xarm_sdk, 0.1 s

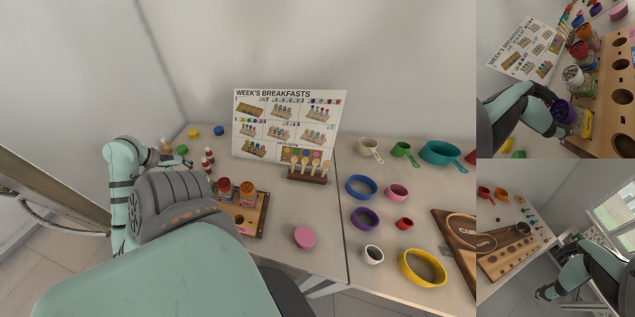R 488 -169 1145, 0 0 -100, 81 -58 0, 63, tips 12 1 105, 18 77 106, 3 77 105. L 40 516 912, 1 -1 -100, -100 -10 -1, 48, tips 12 -8 105, 18 -69 106, 3 -68 106. Base. Head 63 42. Camera 109 75 1343, 23 66 -71, 88 -45 -14
right.set_servo_cartesian([487.8, -168.7, 1144.8, -179.7, 0.1, 54.4])
right.set_gripper_position(664)
right.move_thumb(12.2, 1.3, 104.7)
right.move_index(18.1, 76.7, 105.7)
right.move_middle(2.9, 77.0, 105.4)
left.set_servo_cartesian([40.2, 516.5, 912.4, -179.4, -0.4, -84.4])
left.set_gripper_position(509)
left.move_thumb(12.1, -7.6, 104.6)
left.move_index(17.7, -69.3, 105.7)
left.move_middle(2.8, -67.6, 105.6)
base.move(0.0, 0.0, 0.0)
head.move(63.0, 42.0)

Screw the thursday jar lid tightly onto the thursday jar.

right.set_servo_cartesian([487.9, -168.5, 1144.9, -179.8, 0.1, 54.4])
right.set_gripper_position(663)
right.move_thumb(12.3, 0.8, 104.7)
right.move_middle(3.0, 77.4, 105.4)
left.set_servo_cartesian([40.0, 516.5, 912.5, -179.4, -0.4, -84.4])
left.set_gripper_position(586)
left.move_thumb(13.1, -5.6, 104.5)
left.move_index(17.7, -72.6, 105.6)
left.move_middle(2.8, -71.9, 105.5)
base.move(0.0, -0.1, 0.0)
head.move(62.9, 42.0)
